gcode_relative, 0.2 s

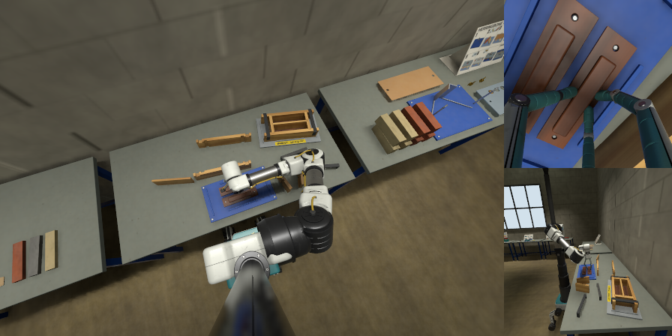R 373 -19 26, 7 0 -100, 99 11 7, 25, tips 0 -24 202, 12 11 205, -14 10 203. Base. Camera 28 -22 1155, 35 -10 -93, -28 -96 0

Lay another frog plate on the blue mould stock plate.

G91 G1 X0.0 Y0.0 Z0.0 A0.0 B0.0 C0.0 S45.4
M100 (thumb) 0.0 -23.3 2.1
M100 (index) 14.5 14.6 1.9
M100 (middle) -14.1 12.4 1.6
